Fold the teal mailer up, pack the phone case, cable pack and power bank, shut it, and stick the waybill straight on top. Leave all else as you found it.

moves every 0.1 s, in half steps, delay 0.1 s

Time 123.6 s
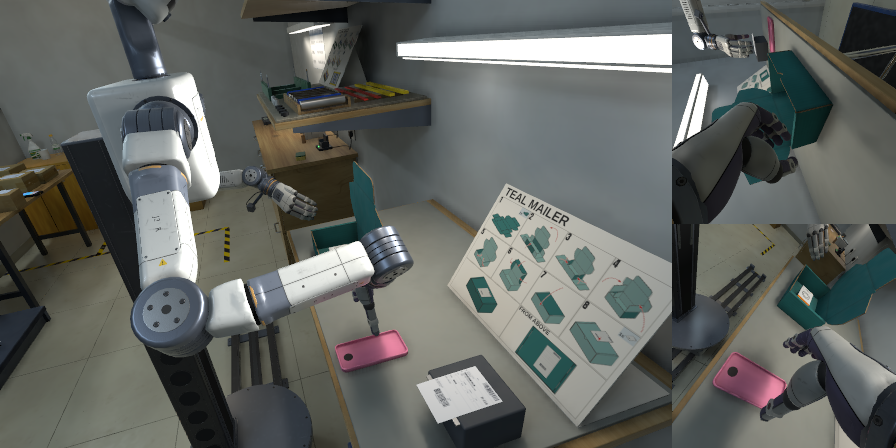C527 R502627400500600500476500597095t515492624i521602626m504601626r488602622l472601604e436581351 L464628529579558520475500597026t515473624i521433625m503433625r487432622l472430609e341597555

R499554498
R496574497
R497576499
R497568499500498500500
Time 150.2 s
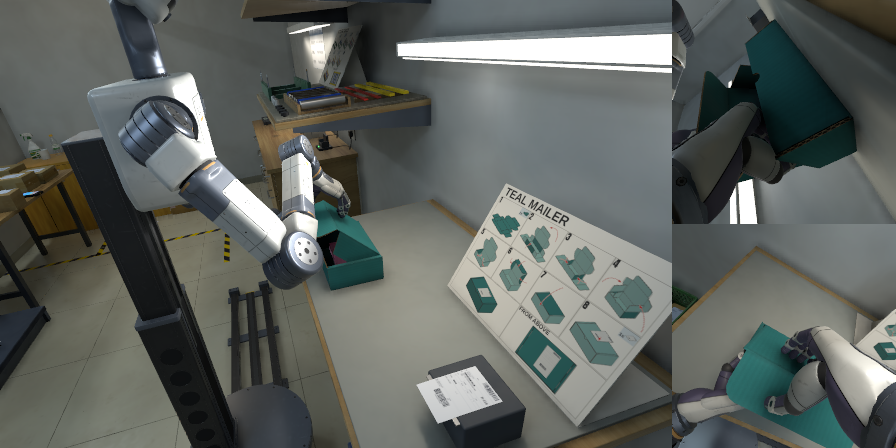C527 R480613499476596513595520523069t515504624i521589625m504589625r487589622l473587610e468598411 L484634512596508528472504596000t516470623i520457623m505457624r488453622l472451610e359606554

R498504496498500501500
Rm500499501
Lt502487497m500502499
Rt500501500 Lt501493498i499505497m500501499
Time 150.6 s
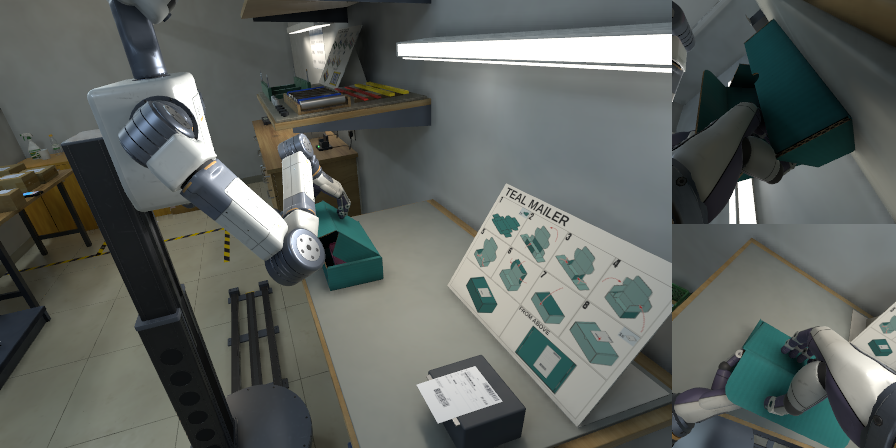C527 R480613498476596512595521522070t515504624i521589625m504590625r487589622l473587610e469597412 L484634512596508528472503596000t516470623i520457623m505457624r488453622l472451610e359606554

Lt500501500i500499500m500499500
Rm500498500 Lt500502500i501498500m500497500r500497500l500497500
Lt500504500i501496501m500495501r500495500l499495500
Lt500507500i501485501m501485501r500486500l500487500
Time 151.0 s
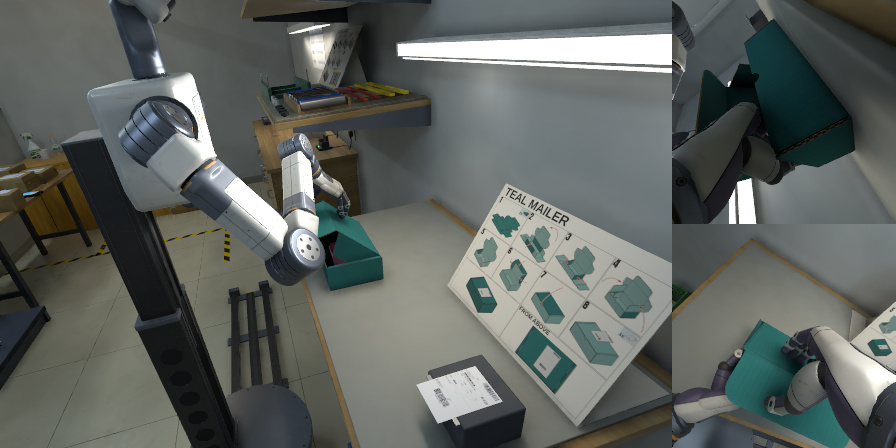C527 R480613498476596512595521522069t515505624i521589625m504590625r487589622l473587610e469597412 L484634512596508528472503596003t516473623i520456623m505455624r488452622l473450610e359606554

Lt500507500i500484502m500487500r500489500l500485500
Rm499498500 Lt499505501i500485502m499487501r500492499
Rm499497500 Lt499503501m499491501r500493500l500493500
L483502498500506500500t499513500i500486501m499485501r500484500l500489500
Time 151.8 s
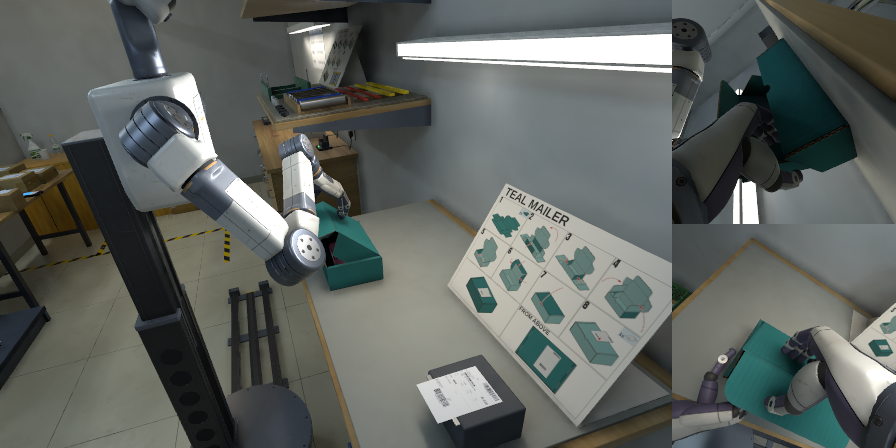C527 R480613498476596512595521523069t515505624i521589625m504589625r487589622l473587610e469597411 L473633511598508516484503599053t515493624i521426625m504425625r488424621l472423609e357596572

L438488576496510500500t500489501
L467484579484500504500e498432569
L490482558464490510500e503458539
L506480533450486513500e502486512
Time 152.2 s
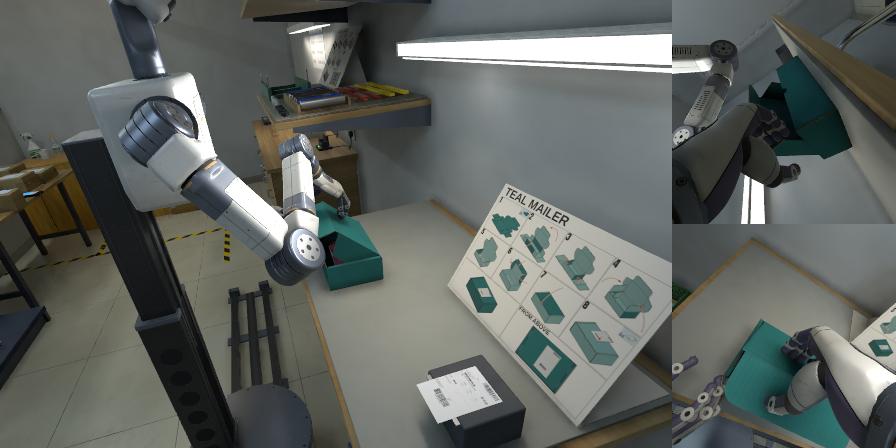C527 R480613498476596512595521523069t515505624i521589625m504589625r487589622l473587610e469598411 L462631525599511509490512599042t515482625i521425625m504425625r488424621l472423609e356582586

Rm501498501 L514482513447484515500e497504495
L518484504445484516500e498514488
L519484501447484515500e496516484
Rm500498500 L517484502447484515500e496516484
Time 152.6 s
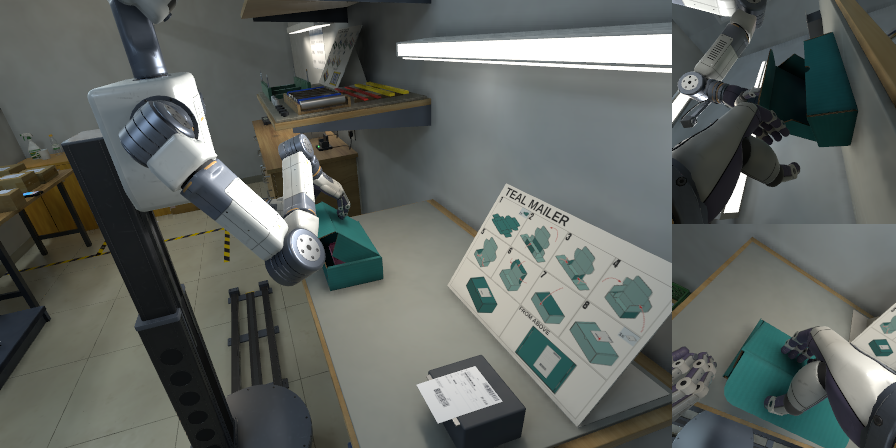C527 R480613498476596512595521523069t515505624i521589625m504588626r487589622l473587610e468597411 L464628528596525512478543588042t515482625i521425625m504425625r488424621l472423609e356583586

L517484502446484517500e493516483
L518484504446484517500e492516481
L518484504447484515500e491516480
L517486502447484515500e492516477
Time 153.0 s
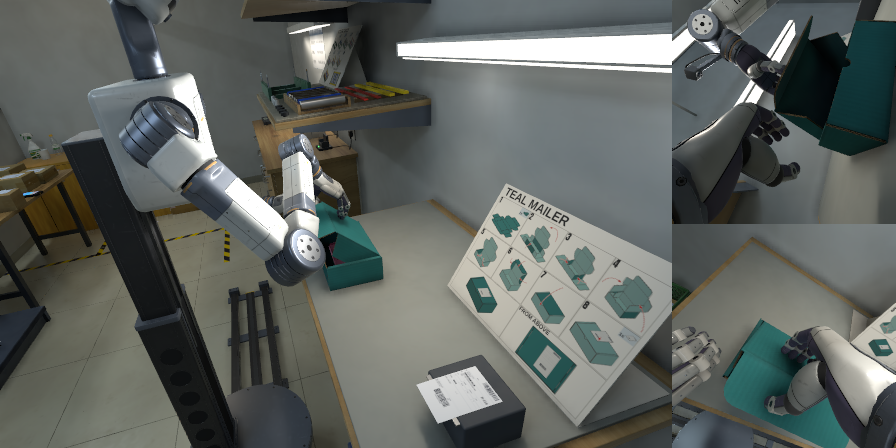C527 R480613498476596512595521523068t515505624i521589625m504588626r487589622l473587610e469598411 L468626528591541510462569562042t515482625i521425625m504425625r488424621l472423609e355586582

L518486504445484516500
Rm500499499 L517488502446484517500
L521488500447484515500
L523496492447484515500
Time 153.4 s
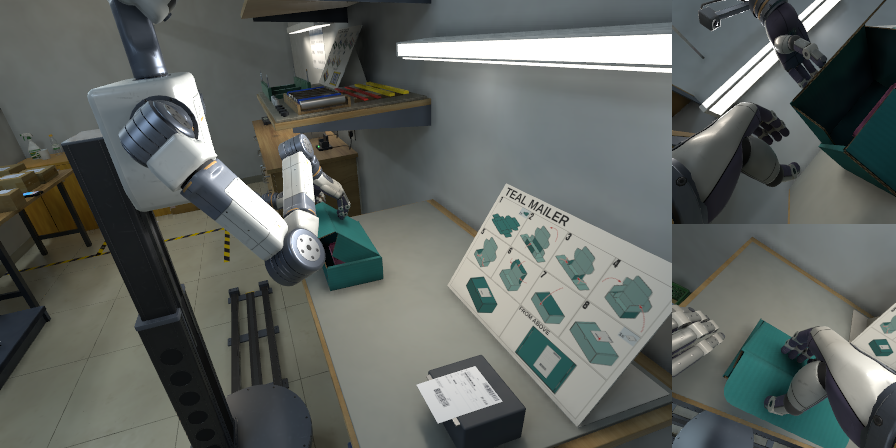C527 R480613498476596512595521523068t515505624i521589625m504588626r487589622l473587610e468597411 L471623529584554501448581525042t515482625i521425625m504425625r488424621l472423609e353590577

L529504482447484515500
L532512471448486516500e508546439
L534516466451486515500e516544440
L524514473463490511500
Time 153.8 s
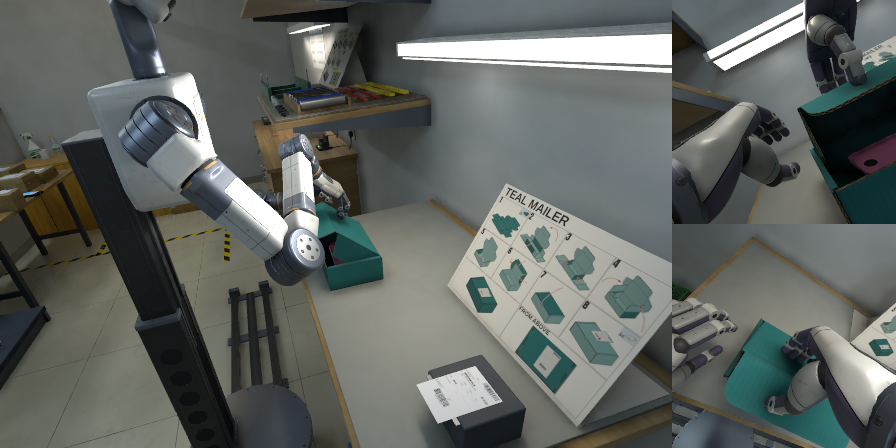C527 R480613498476596512595521523068t515505624i521589625m504588625r487589622l473587610e468598411 L478624524578561486437576483042t515482625i521425625m504425625r488424621l472423609e354600562

L511506487
Rm500500501 L502500499496498502500
L498500501
hold
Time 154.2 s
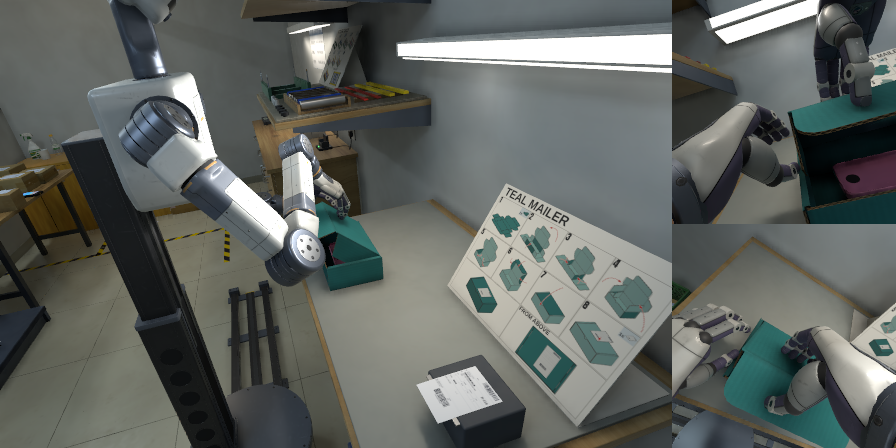C527 R480613498476596512595521523068t515505624i521589625m504588625r487589622l473587610e468597411 L480626521576562481435571471042t515482625i521425625m504425625r488424621l472423609e355602560

R499502507498500496500 L503508496500504500500
R499504519494502489500 L510516493500508500500
R500506530493504483500 L510522493
R499508532493504479500t501500500 L503526496500504500500
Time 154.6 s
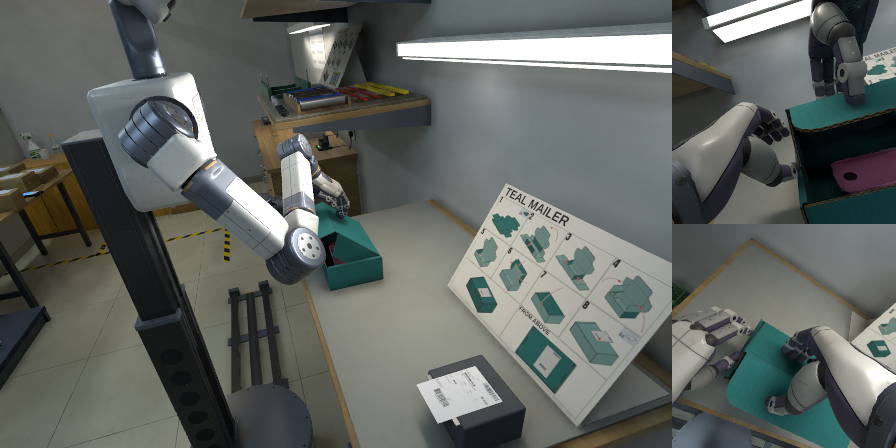C527 R480614500481598510596517521069t514505624i521589625m504588626r487589622l473587610e469597416 L481628520575562479434571474041t514482625i521425625m504425625r488424621l472423609e356602560

R501512524495502478500 L496518497t501500500
R507520512499502478500 L499512498t501503500
R514526504503502480500m500501500e503500489 Lt500507500
R517528502502500487500t502502501e501500486 L504506498t499509501
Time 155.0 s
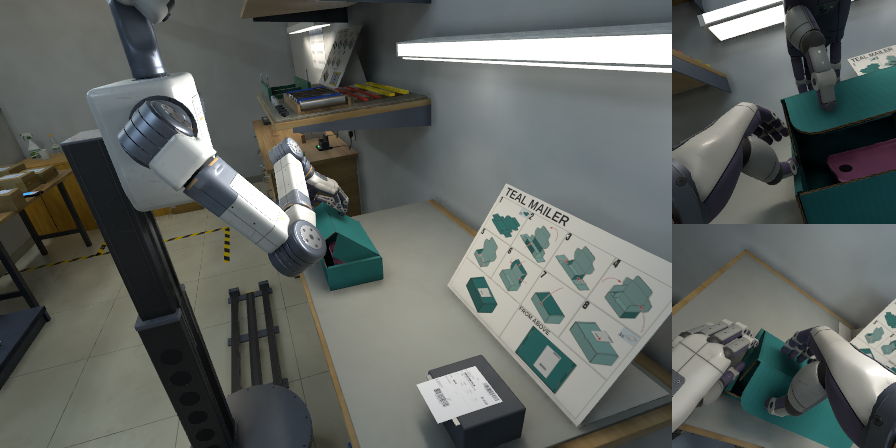C527 R480616505495600507598504520070t514503624i521589625m504588626r487589622l473587610e469597419 L481630520575562478434571474035t516475624i521425625m504425625r488424621l472423609e356602560

R517528502502500492500t502503501e498502488 Lt499510501
R515530503502500492500t502504501 Lt499511502
R513532502502500490500 Lt499512502
R509534500501500486500t501506501 L502506499t499514502
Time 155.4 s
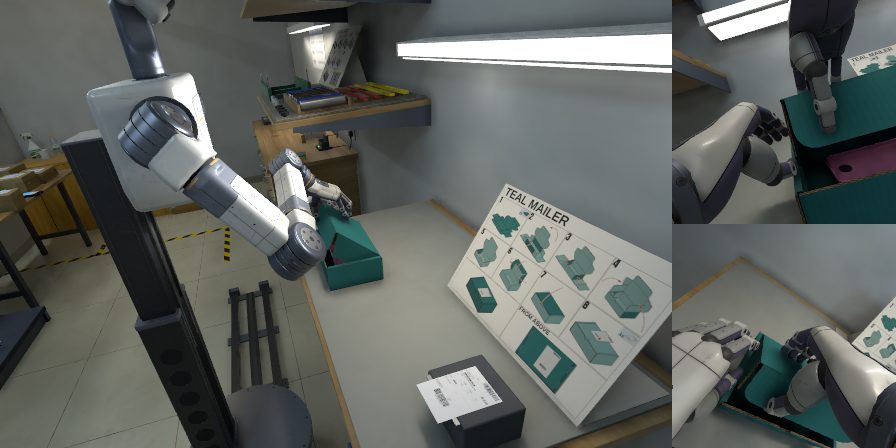C527 R483622506503600509598495520072t515502624i521589625m504589626r487589622l473587610e469598416 L481630520575562478434571474035t516476623i521425625m504425625r488424621l472423609e356603560

R501534497504500482500t500506500i500497500m500498499r500494500l499498499 Lt499515501
R494536497505500479500t499508500i500495500m500495499r500499500 Lt499516501
R486540494503500485500m500495500 Lt499516501
R480542492500500496500m500496500 Lt499517501
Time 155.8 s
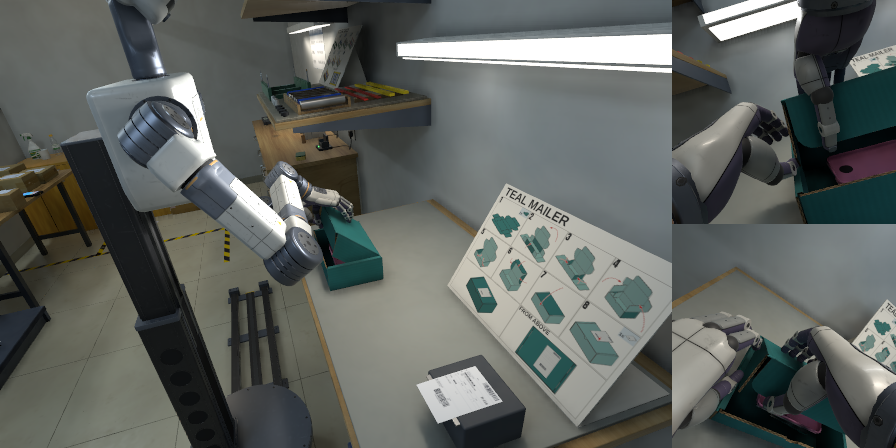C527 R484625506519597513596479519070t515505624i521589625m504591624r487590621l472585609e466599414 L481630520576562478434571474036t515477624i521425625m504425625r488424621l472423609e356603560

R476542493496500509500m500495501r500499500 Lt499518501
R470538491493500522500r500498501 Lt499519501
R468536490493500533500r500497501e490506498 Lt499519501
R468536492491500539500r500496501e494504501 Lt499520500
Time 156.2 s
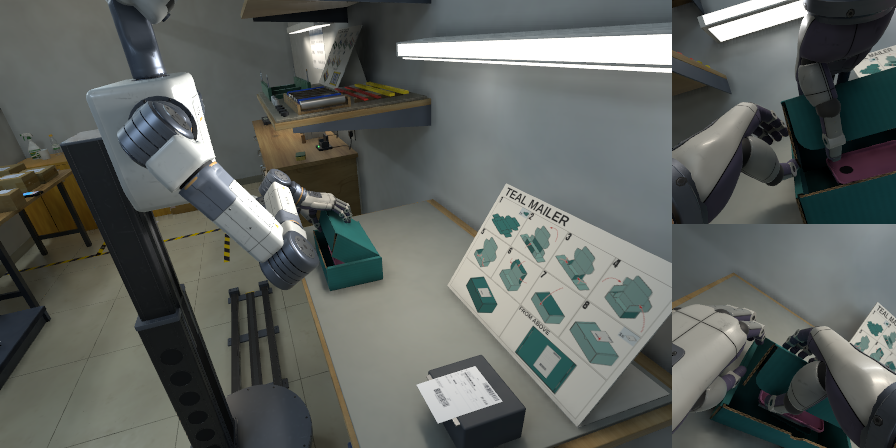C527 R481626505519597513596479519077t515507624i521598624m504599624r488598620l472590608e465600414 L481630519575562478434571474038t515478624i521425625m504425625r488424621l472423609e356602560

R474536493492500536500r500496501
Rr500498501l500498501 Lt497520500
Rt500506500m500489500r500498500
Rt501507500i500495500m500489500r500499500 Lt496520500
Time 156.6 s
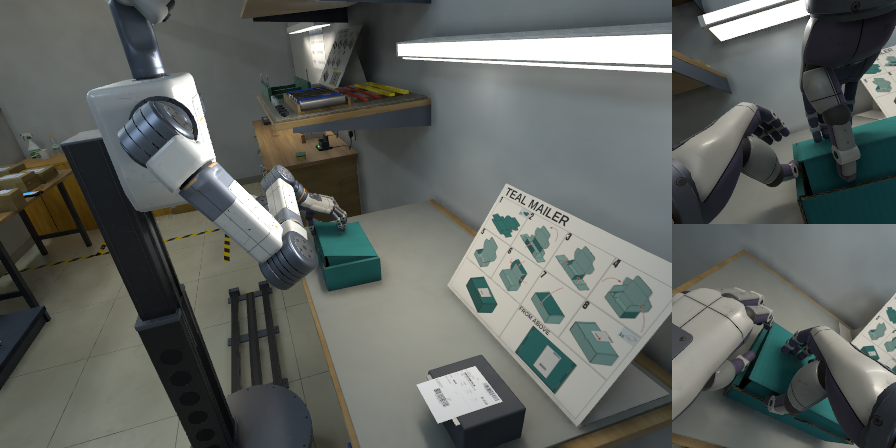C527 R477630504504599509598494519072t515506624i521588625m504597625r488594622l472585609e465601414 L481629520575562477434571474040t517480624i521425625m504425625r488424621l472423609e356602560

Rt501508500i500494500r500499500
R497508499498500513500t501507500i500495500l500501500 L502498508t496520500
R495508498496500522500t500502500i500499500m500492500l500504500 L498476522t496521500
R492514498494500528500t500497500i500503500m500494500l500506499 L494458535t495518500
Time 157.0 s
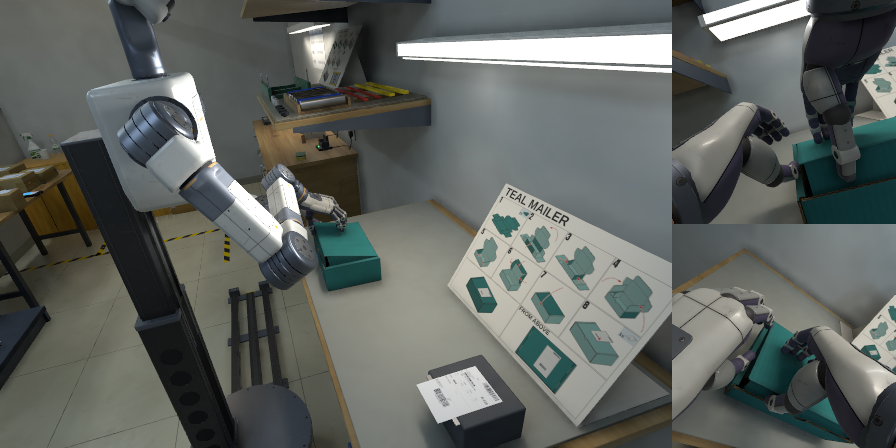C527 R477630504500600509598498519070t515507624i521587625m504597625r488592622l472586609e465601414 L481628521575562477434571474046t516486624i521425625m504425625r488424621l472423609e355601562

R490520498494500528500t500496500i500505500m500494501l501503499 L491450543t497508500
R492516498495500521500t500495500m499495501l500504499 L494460535t501488501
R495508498t500497500l500502499 Lt503483500
Rt500499500m499496501 Lt503485500
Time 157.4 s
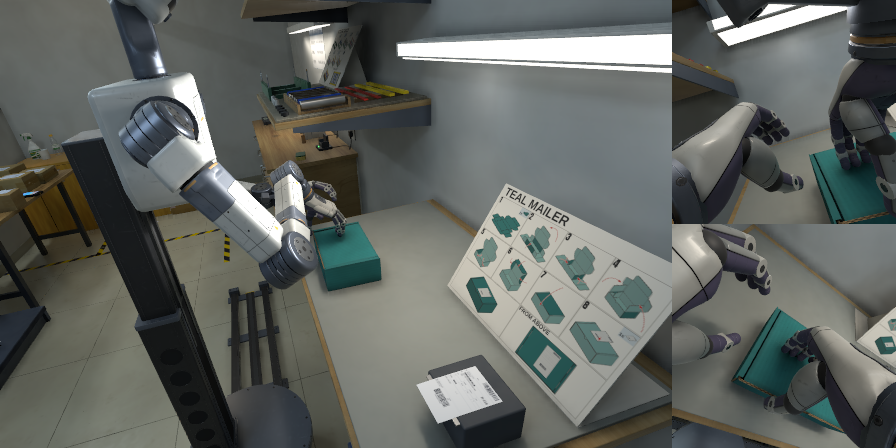C527 R475632504486599505597513519074t515503625i521591625m504593625r488592622l473592608e464601415 L479620528575562477434571474053t513493625i521425625m504425625r488424621l472423609e354596569

Rl500501500 L502500499t502497499i500501500m500501500r500501500
Rm500495501l500499501 Lt501495500i500505500m500505500r500505500l500504500
Rl500500501 Lt500495500
Li500505500m500505500r500505500l500504500
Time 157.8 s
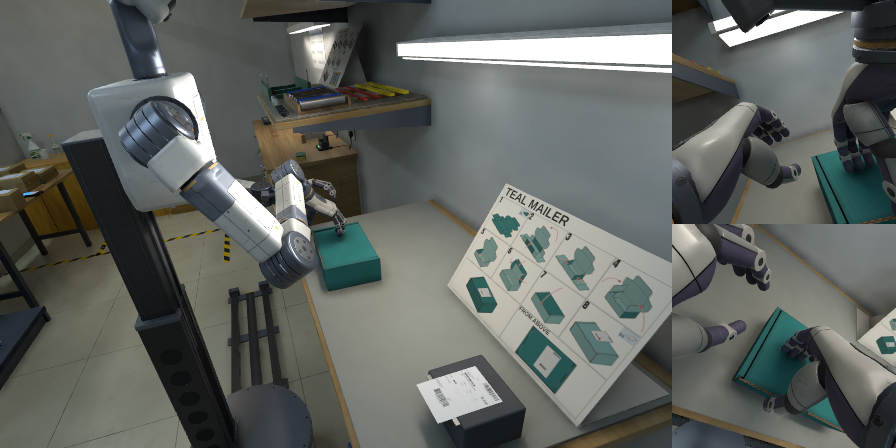C527 R475632504486599505597513519074t515502625i521591625m504593625r488592622l473592608e464601415 L480620528575562478434571474039t515482624i521428625m504428625r488427621l472425609e354597569

Rl500501500 Lt500495500i500505500m500505500r500504500l500505500
Rm500496501 Lt500495500i500505500m500505500r500504500l500505500
Rm500495501 Lt500495500i500505500m500505500r500504500l500505500
Lt500495500i500505500m500505500r500504500l500505500
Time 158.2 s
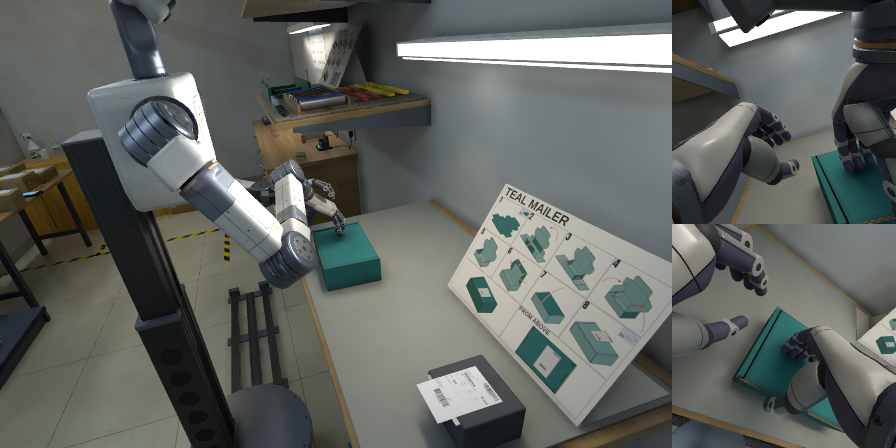C527 R475632504486599505597513519074t515502625i521591625m504592625r488592622l473593608e464601415 L480620528575562478434571474027t515476625i521435625m504434625r488432621l472431609e354597569

Lt500495500i500505500m500505500r500504500l500506500
R497508499500500504500 Lt500495500i500505500m500505500r500504500l500506500
Lt500495500i500505500m500505500r500504500l501506500
Lt500495500i500505500m500505500r500504500l501506500
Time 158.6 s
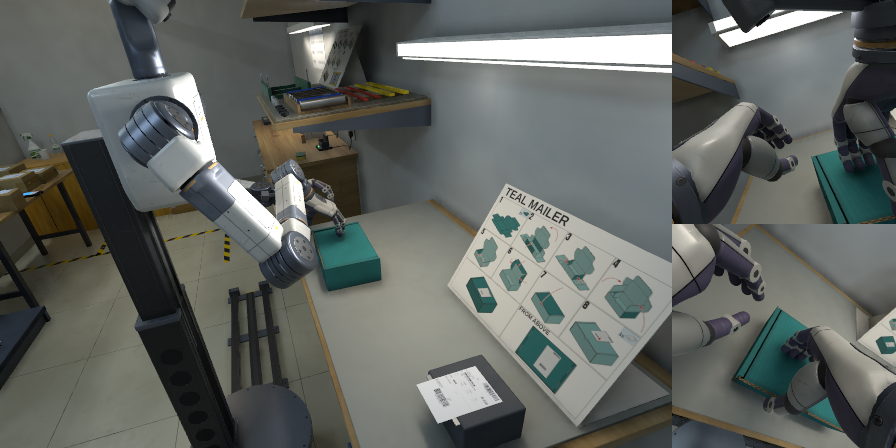C527 R476632504486599506597513519074t515502625i521591625m504591625r488592622l473593608e464601415 L480620528575562478434571474014t515470625i521441626m504440625r488437621l472438609e354597569

Lt500495500i500506500m500505500r500504500l500506500
Rm500497500 Lt500495500i500506500m500505500r500505500l500506500
Lt500495500i500505500m500505500r500505500
Lt499495500r500505500
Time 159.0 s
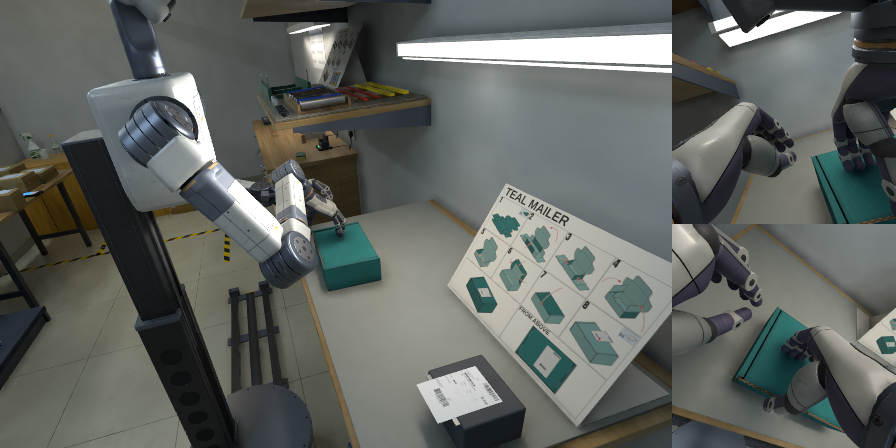C527 R476632504486599506597513519074t515502625i521591625m504591625r488592622l473593608e464601415 L480620528575562478434571474002t516464625i521447626m504447626r488443621l472445610e354597569

R496506497i500498500m500496501r500499500l500498501 Lt499494500r500505500
R497488495t500511500i500487501m500487501r500488500l500485501 Lt500498499i500502499
R499460489499500503500i500487500 Lt501493497i500504498m500502499
R507444462500500496500t500511500i500488500m500488500r500488500l500489500 Lt502487495i500507497m500504498
